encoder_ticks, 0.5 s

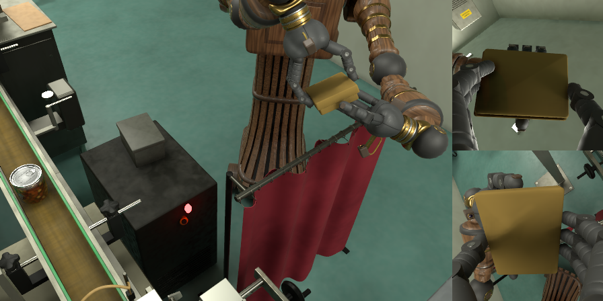R joints 96 -15 34 28 -103 105, 743 51 649, 26 52 -81, 29 -84 -45, 87, tips 0 -58 145, 23 47 146, 0 46 147, -23 46 146. L joints 73 5 29 -65 92 -10, 751 83 627, -4 -92 38, 92 12 38, 104, tips 0 58 146, 23 -48 148, 0 -64 146, -23 -87 141. Torso joints 659. Camera 1470 -81 1171, -70 -7 -71, -12 99 2
3145,1882,2439,2370,875,3242,87,0,-58,145,23,47,146,0,46,147,-23,46,146,2882,2108,2376,1306,3094,1930,104,0,58,146,23,-48,148,0,-64,146,-23,-87,141,659

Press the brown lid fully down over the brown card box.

3142,1879,2437,2368,879,3242,71,0,-46,145,23,40,146,0,40,147,-23,40,146,2881,2108,2377,1306,3094,1931,90,0,43,147,23,-47,147,0,-42,148,-23,-89,140,659
